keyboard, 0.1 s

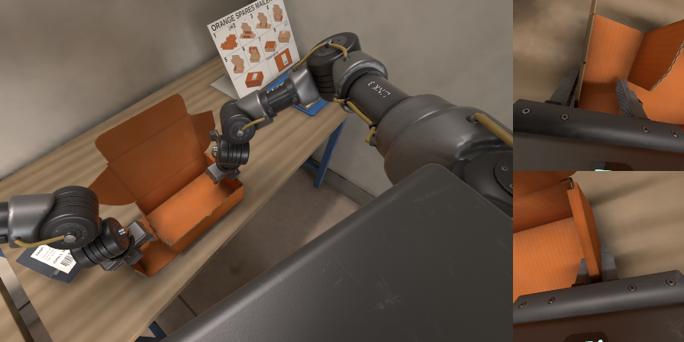R -112 662 448, -26 93 27, 71 0 70, 10. L -311 656 214, -9 96 27, 69 -13 71, 59. Base. Camera 685, 0 82 58, 100 0 0

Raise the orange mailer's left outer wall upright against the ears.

R> x3 L> d4 r13 w4 i2 l2 z15
